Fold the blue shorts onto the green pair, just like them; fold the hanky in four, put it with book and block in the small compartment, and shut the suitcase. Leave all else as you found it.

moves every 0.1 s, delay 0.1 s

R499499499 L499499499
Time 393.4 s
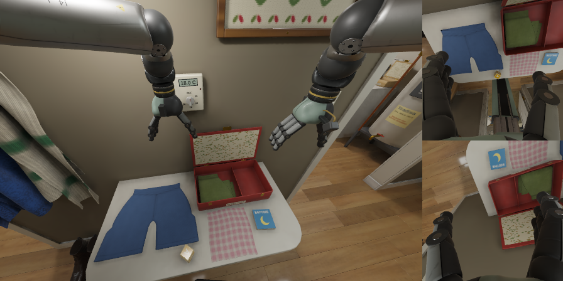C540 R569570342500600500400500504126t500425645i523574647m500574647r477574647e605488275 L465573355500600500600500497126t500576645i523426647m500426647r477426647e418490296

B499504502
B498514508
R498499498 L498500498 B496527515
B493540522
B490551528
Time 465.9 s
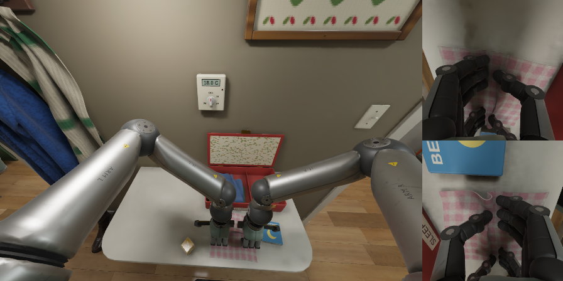C540 R539672305500600500497500400004t500491640i523514644m500513644r477514644e600558312 L508672307500600500504500600004t500509640i523487644m500487644r477487644e453554326

R499499499t500497502 L499499499i500492503m500492503r500492503
Rm500500501r500500501 L499500498i500493503m500493503r500493503
Rt500499501i500500501 Lt500504501i500494502m500494502
Ri500499501
Rt500501500m500499500r500499500 Lm500496501r500496501
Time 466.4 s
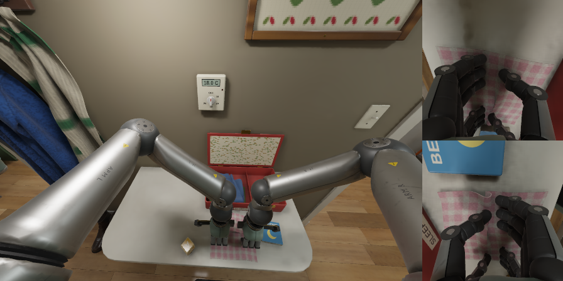C540 R539672305500600500497500400006t500489642i523513645m500513645r477513645e600558312 L508671307500600500504500600021t500520645i523481647m500481647r477482647e453554326

Rt500499501i500500501r500500501 Lt500501500r500496501
Rm500500501 Lt500499500i500497501m500498501
R500501500t500498502i500501501m500501501r500501501 Li500498501r500497501
Rt500496502i500503501m500502501r500502501 Lm500499500
Rt500494502m500503501r500503501 Lr500498500
Rt500498502i500500501m500500501r500500501 Lt500498500i500502500m500503500r500502500
Rt500502502i500497501m500497501r500496501 Lt500495500i500506500m500506500r500506500
Rt500503501m500496501
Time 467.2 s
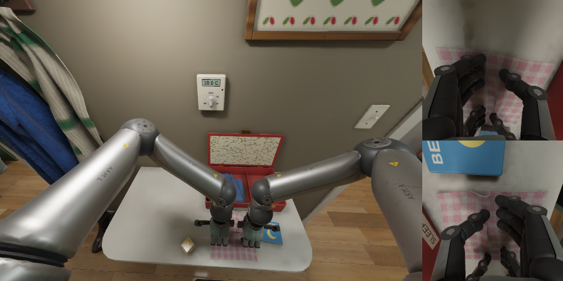C539 R539671306500600500497500400008t500487644i523513646m500513646r477513646e600557313 L508671307500600499504501600020t500519645i523482647m500482647r477482647e453554326

Rt500504500i500496500m500495500r500495500 Lt500495500i500506500m500506500r500506500
Rt500505500i500495500m500495500r500494500 Lt500495500i500506500m500506500r500506500
Rt500505500m500495500r500495500 Lt500495500i500505500m500506500r500506500
Ri500496500m500495500r500495500 Lt500495500i500505500m500506500r500506500
R500502499t500500499i500495500m500499500r500494500 Lt500495500i500505500m500506500r500506500
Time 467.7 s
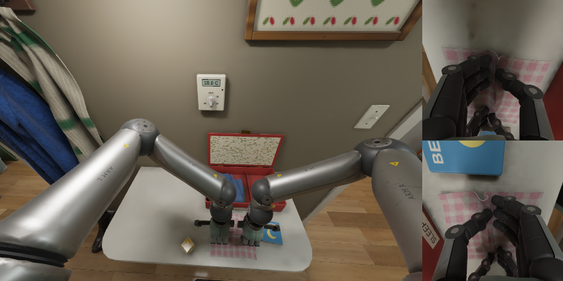C539 R539671306500600500497500400000t500491645i523507647m500508647r477506647e600557313 L508671307500600500504500600004t500512645i523491647m500490647r477491647e453554326

Rt500499500i500495500m500499499 Lt500495500i500505500m500506500r500505500
R500502499i500495500 Lt500495500i500505500m500506500r500505500
Rt500505498i500499499m500496498r500498498 Lt500497500i500505500m500502499r500505500
Rt500511495i500497497m500493497r500496497 Lt500495498i500502499m500505498r500503499
Rt500517492i500495496m500490496r500493496 L499502499t500488494i500505497m500509496r500506497
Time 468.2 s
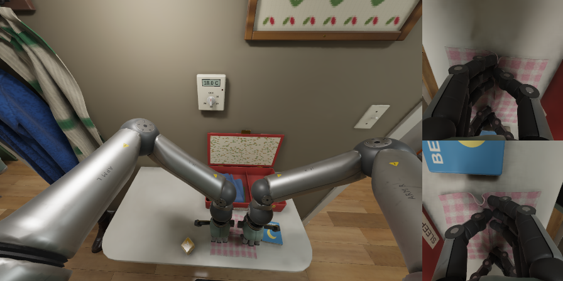C539 R539671306500600500497500400000t500492645i523502646m500507646r477500646e600557313 L508671307500600500504500600000t500509646i523498647m500493648r477498647e453554326

Ri500495497 Lt500482491i500507496m500513495r500508495
R500501499 Lt500482491i500507497r500508496
Rm500489496
Ri500499500
R500502498 Lm500514494
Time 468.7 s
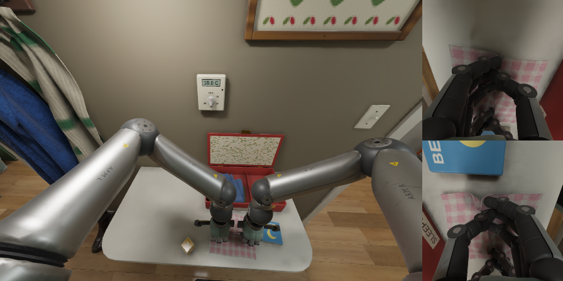C539 R539671306500600500497500400000t500496643i523497643m500508647r477494643e600557312 L508671307500600500504500600000t500503643i523505643m500493648r477505643e453554326

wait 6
R500498499 L499498499
R500495499 L499495499
R499492499 L499492499
R498489499t500511494i500499500m500487495r500499500 L500490499501500500500
R499488499501500499500 L500488499
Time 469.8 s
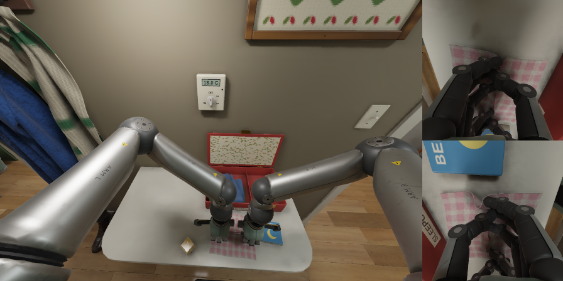C540 R539669305500600500497500400000t500498642i523496643m500509648r477494643e600556312 L508669307500600500504500600000t500502643i523506643m500491649r477506643e452552326

R499488500 L500488499501500500500
R499487501501500500500 L499488500501500500500
R499487500502500500500 L499487501502500499500
R499486500t500505497i500503501m500489496r500505501 L500486501t500501501i500492503m500507497r500492503
R499486501502500500500 L500486501502500500500
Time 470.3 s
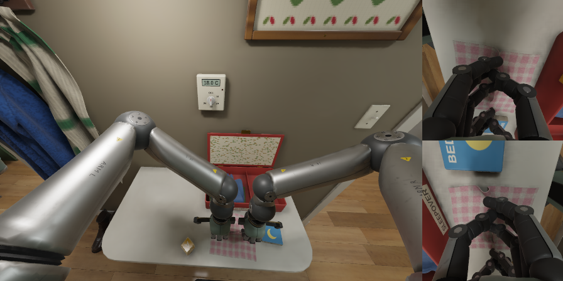C540 R539663306500600502497502400000t500498642i523496643m500510648r477493643e601552312 L508663308500600502503498600000t500502643i523506643m500491649r477506643e451548326

R499485502502500500500t500503499i500504502m500491497r500506502 L500485502503500500500
R499484503503500499500t500499500i500504502m500493498r500505502 L500484502503500500500t500500499r500496501
R499483505503500499500t500498501i500504502m500494498r500505502 L500484504503500500500t500502500i500498501m500505498r500497501
R499484506503500500500m500495498 L499484506503500500500t500501500
R500485507504500500500 L499485507504500500500t500499499m500505497r500499500
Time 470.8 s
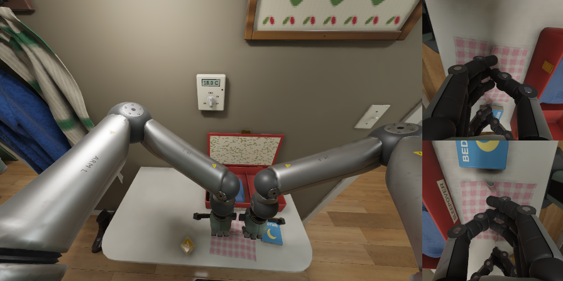C540 R539655308501600506497506400000t500495644i523501645m500509648r477500645e601546312 L508655310500600507503493600000t500505644i523498646m500491649r477498646e451542325

R500487507504500500500e498488499 L500487507504500500500i500501500
R499490508504500500500 L500491507504500500500i500501500m500505498r500501500
R499492508504500499500 L500493507504500500500e501492499
R500495508505500499500 L500495508505500500500t500499500e502493499
R500496509505500500500 L500496509505500499500e501495499
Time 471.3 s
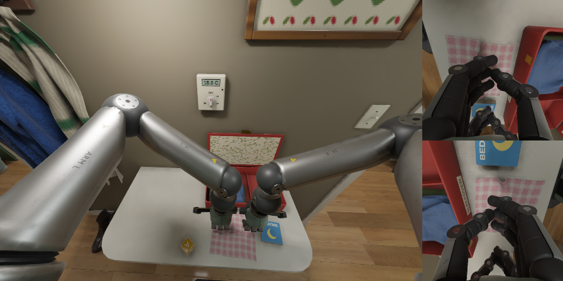C540 R539649313501599513497514401000t500494644i523502646m500508648r477502646e601541311 L508649314500599514504486599000t500505644i523498646m500492648r477498646e451537325

R500497509504500500500 L499498509504500500500
R499497509504500500500 L499498509504500500500
R499498509504500500500 L500498509504500500500
R500498509504500500500 L500498508504500499500
R500498509504500499500 L500498508504500499500i500499500
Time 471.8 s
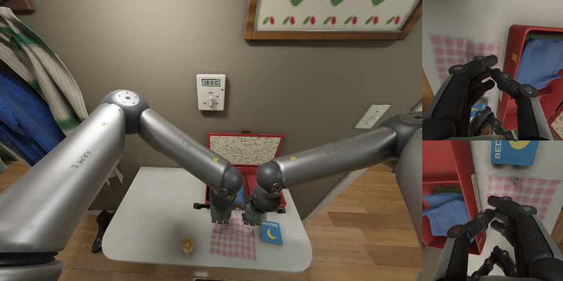C540 R539647318501598521497521402000t500494644i523502646m500508648r477502646e601540311 L509648320500598522503478598000t500506644i523498646m500492648r477498646e452535324

R500499507503500499500 L500499507503500500500
R499499504 L499499504
hold
hold
Lt500499499m500504498
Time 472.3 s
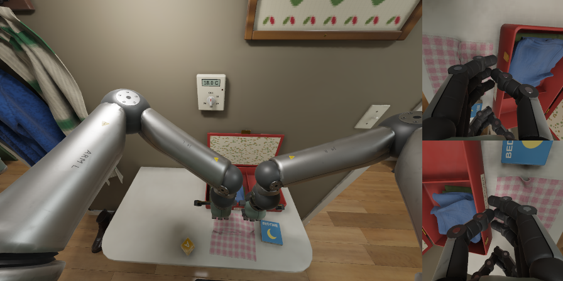C540 R539647322501597525497525403000t500494644i523502646m500508648r477502646e601540311 L509647323501597525503475597000t500506644i523497646m500492648r477498646e452534324

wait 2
R499501495499500500500t500498500i500502501m500498499r500502501 L499501495499500500500t500501500i500498500m500502498r500498500
R499503492497500500500t500490500i500511501m500506499r500510501 L499503492497500500500t500510501i500490501m500494499r500489501
R499505490496500500500t500481501i500518501m500513499r500518501 L499505491496500500500t500519501i500482501m500487499r500482501
R499505489496500500500t500480500i500520500m500517499r500517500 L499505491495500500500t500520501i500482501m500483500r500482501
R499506488495500500500t500486500m500513500r500514500 L499506489495500500500i500486500m500487500r500486500
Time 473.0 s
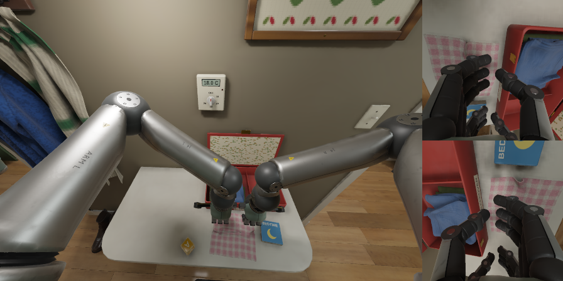C540 R539649319501598521497521402015t500483645i523514647m500516647r477514647e601541311 L509649320501598521504479598015t500517644i523486647m500484647r477486647e452536324

R499507487495500501500m500507500 L499507489495500500500
R499508488495500501500t500497500r500505500 L499508489495500500500
R499508488495500500500t500499500 L499509489495500500500t500501500r500498500
R499509489495500500500 L498510490495500500500m500501500
R499510490495500500500 L498510491495500500500m500501500
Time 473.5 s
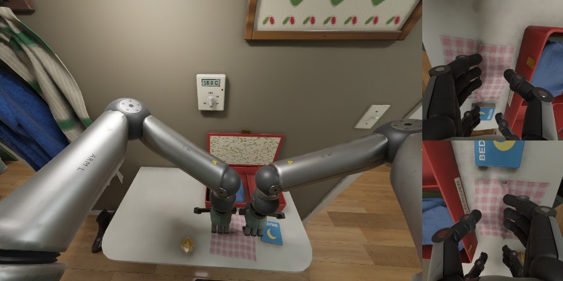C540 R539653312501599512497512401035t500473645i523525647m500526647r477525647e601544311 L508653314500599511504489599035t500527645i523475647m500474647r477475647e451540325

R499511491496500500500m500499500 L499511492496500500500
R499511492496500500500 L499512493497500500500
R499512494497500500500 L499512494497500500500
R499512495497500500500 L499512495497500500500e503507500
R500512496498500500500 L499512497498500500500e503506500
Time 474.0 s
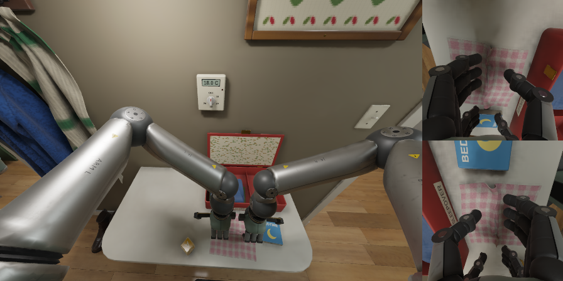C540 R539660308501600504497504400034t500473645i523525647m500525647r477525647e601549312 L508660311500600504503496600035t500527645i523475647m500475647r477475647e451546326

R500512496498500500500 L499512497498500500500e502510500
R500512496498500500500 L500512496498500500500
R499512497e498506502 L499511497498500500500
R499512498499500500500 L499511498
R499510498 L499511498
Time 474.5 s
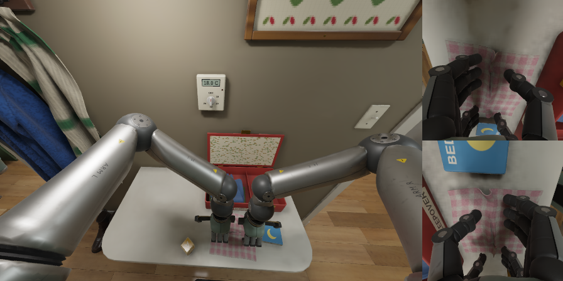C540 R539667307501600501497501400034t500473645i523525647m500525647r477525647e600554312 L508667310500600500503500600035t500527645i523475647m500475647r477475647e452550326

R500509498 L499509498499500500500
R500507499 L499507499
R499504499 L499504500
R499501499500500500500 L499501499
hold
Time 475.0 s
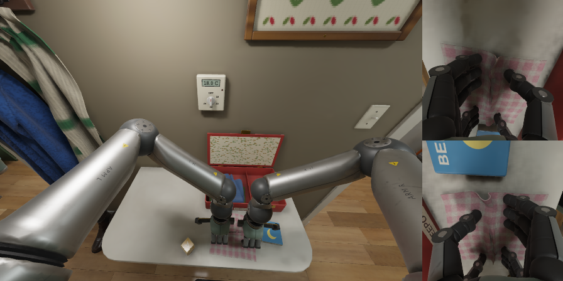C540 R539671307501600500497500400034t500473645i523525647m500525647r477525647e600557312 L508671309500600499503501600035t500527645i523475647m500475647r477475647e452554326

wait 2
R499500500 L499501499
R499501500
R499502499 L499502500
hold
Rm500501500 Lm500499500
Lt500499500
Li500499500
Ri500501501
Rt500501501
hold
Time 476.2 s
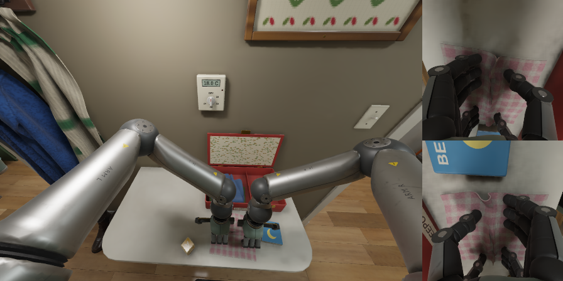C539 R539671307501600500497500400034t500473645i523525647m500525646r477525646e600558313 L508671310500600499504501600034t500527645i523475646m500475646r477475646e452554326

Rm500501501r500500501
Li500499501
Rt500502500i500499500m500499500r500499500 Lt500498500i500501500m500501500r500501500
Rt500504499i500498500r500498500 Lt500497499
Rt500508498i500496499m500496499r500496499 Lt500490497i500505499m500505499r500505499
Rt500512496i500494498m500494498r500494498 L499501499t500484495i500508498m500509498r500509498
Rt500512496i500494498m500493498r500494498 Lt500481493i500511497m500511497r500511497
Rt500512496i500493499m500493499r500493499 L500501499t500482493i500511497m500511497r500511497
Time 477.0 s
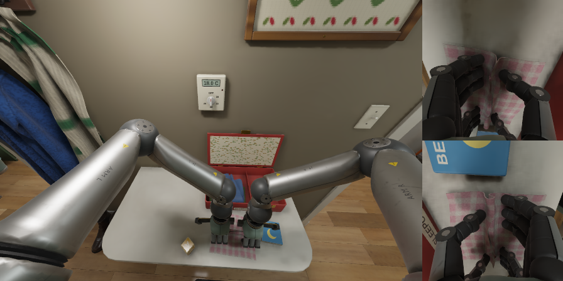C539 R539672307500600500497500400021t500482643i523520645m500521645r477521645e600558313 L508672309500600499503501600017t500516642i523480645m500481645r477481645e452554326

Rt500508498 L500501499t500490497i500507499m500507499r500507499
R499501499500500500500t500503500 Lt500499502i500502501m500503501r500503501
Rt500499502i500499501m500499501r500499501 L499501499t500504504m500500502r500500502
Rt500497502m500500501 Lt500505504i500499502r500499502
R500502500t500496502 L499502500t500505503
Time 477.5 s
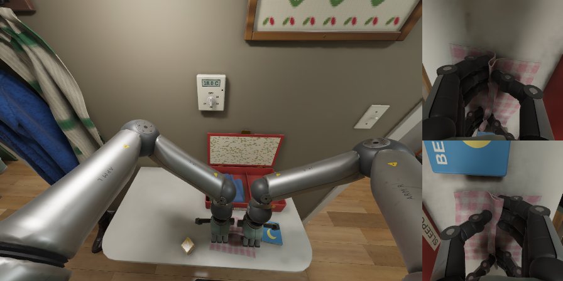C539 R539672307500600500497500400008t500489642i523515645m500515645r477515645e600558313 L508672309500600499504501600001t500507641i523488644m500488644r477489644e453555326

Ri500501501m500501501r500501501
Rt500497501 Lt500503502i500498502
Rt500497501i500502501m500502501r500502501 L499502500t500504502i500497502m500497502r500497502
Rt500495502i500503501m500503501r500503501 Lt500507502i500495502m500495502r500494502
R500502500t500494502 Lt500509502i500494502m500494502r500493502
Rt500494502i500503502m500503502 L499502499i500493501m500494501r500493501
R499501499t500494502i500504502m500503502r500503502 Lt500508501i500493501m500494501r500493501
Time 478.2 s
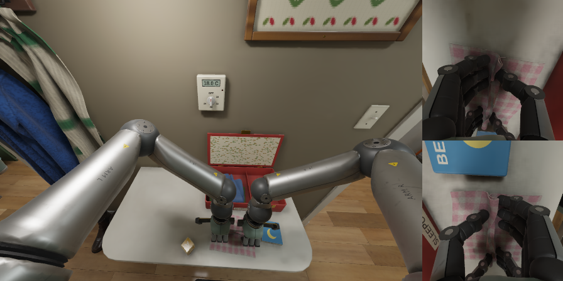C539 R539672307500600499497500400013t500485643i523516645m500516645r477516645e600558313 L508672310500600500503500600010t500514643i523487645m500487646r477487646e453554326

Rt500493502m500504502r500503502 L499502499t500507501i500494501m500494501r500494501
Ri500504501r500503501 Lt500507502i500495502r500495502
Rt500499501i500500501m500501501r500500501 Lt500502501i500498501m500499501r500498501
Rt500503499i500499500m500499500r500499500 Lt500499500i500499500r500500501
Rt500508497i500496499m500496499r500496499 L499502499t500489497i500505499m500506499r500505499
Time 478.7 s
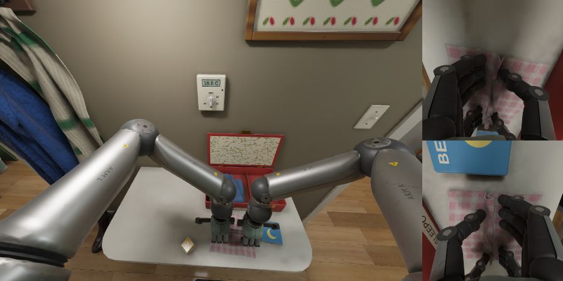C539 R539671307500600500497500400019t500480645i523517647m500517647r477517647e600558313 L509671310500600500503500600021t500520644i523482646m500482646r477482646e453554326

R500502499t500513495i500494498m500494498r500494498 Lt500481492i500509497m500510497r500509497
Rt500512495i500494498m500494498r500494498 Lt500476489i500513496m500513495r500513495
Rt500515493i500492497m500492497r500492497 Lt500481490i500512496m500512496r500512496
Rt500510496i500494498m500494498r500494498 L499500499t500489495i500507498m500509497r500507498
R499501499t500506498i500496499m500495499r500496499 Lt500493497i500502500m500508498r500502500
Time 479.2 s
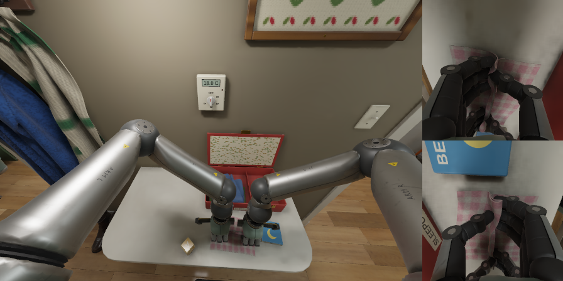C540 R539672307500600499497500400000t500494639i523509644m500511645r477509644e600558312 L508672309500600499503501600000t500505639i523495642m500488644r477495642e452554326

Rt500503500i500499501m500496500r500499501 L499501499t500496499i500498502m500507499r500499501
R500502498t500500501i500501502m500497500r500501501 L499502499t500499501i500496503m500505500r500498502
Rt500499501i500502501r500502501 Lt500501501i500495502m500504500r500497502
R500502499t500498502i500502501m500498500r500502501 Lt500502502i500496502m500503500r500497502
Rt500500501i500501501m500498500r500501501 Lt500500501i500499501m500504500r500499501
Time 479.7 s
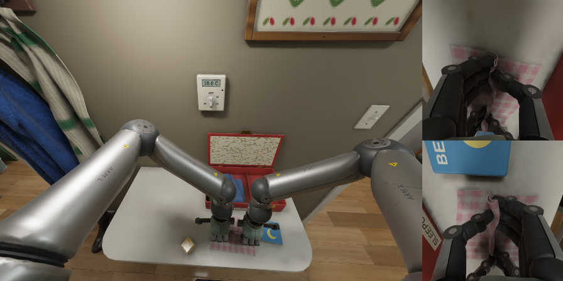C539 R539672307500600500497500400000t500493641i523507644m500510645r477508644e600558313 L509672310500600499504501600000t500507641i523492644m500489645r477493645e453554326

Rt500510496i500496499m500493498r500495499 Lt500490495i500505498m500508497r500505498
Rt500520488i500490496m500487495r500489496 L499502500t500480488i500511495m500514495r500511495
Rt500522486i500489495m500485494r500488495 Lt500478486i500511495m500516494r500512495
Rt500522486i500491496m500484494 Lr500509496
Lt500479487i500504499
Rr500494497 L498501499
